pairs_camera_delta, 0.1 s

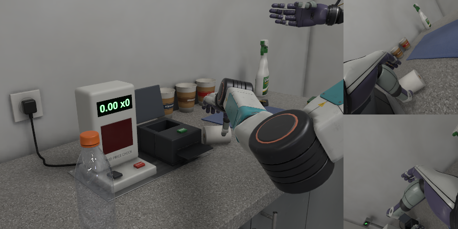R 367 -350 1033, -93 -1 -36, -35 -22 91, 93, tips 15 -10 122, 21 103 119, 4 105 123, -13 105 119, -28 101 98. L 150 19 991, -3 73 68, 13 68 -72, 82, tips 15 1 122, 21 -96 121, 4 -96 123, -12 -98 120, -28 -96 102. Camera 1317, -2 -95 -31

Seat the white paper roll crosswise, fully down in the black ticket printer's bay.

R: position x=+0 y=+0 z=+0 | L: position x=-1 y=+24 z=+14 rotation rx=-0.1 ry=-0.5 rz=+0.0 grip=-19 thumb thumb_x=+0 thumb_y=-11 thumb_z=+0 index index_x=+0 index_y=+11 index_z=+2 middle middle_x=+0 middle_y=+11 middle_z=+0 ring ring_x=+0 ring_y=+10 ring_z=-1 little little_x=+0 little_y=+8 little_z=+3
